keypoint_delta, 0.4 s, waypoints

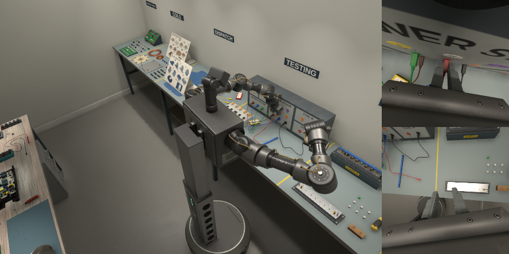R 537 1088 948, 24 90 36, 75 6 -66, 30. L 534 1356 1598, 39 89 25, 55 0 -84, 11. Base. Camera 1499, -8 66 74, 99 12 0

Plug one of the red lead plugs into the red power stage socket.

R503501502500500499500500499 L484480491517497483495497520 B500500500
